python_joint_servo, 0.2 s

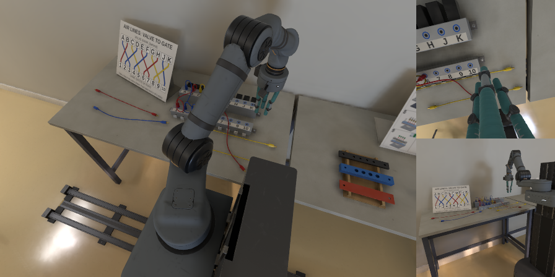R joints 74 39 41 82 -18 68 -72, -62 -546 156, 1 1 -100, -86 -50 -1, 30. Torso joints 835. Base. Camera -41 100 798, 19 -54 -82, -95 -32 0
arm.servo_j([1.287, 0.678, 0.713, 1.423, -0.322, 1.189, -1.249])
arm.gripper.move(0.030)
torso.move(0.835)
base.move(0.000, 0.000, 0.000)

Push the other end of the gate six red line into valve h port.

arm.servo_j([1.280, 0.679, 0.709, 1.428, -0.324, 1.185, -1.242])
base.move(-0.029, 0.000, 0.002)
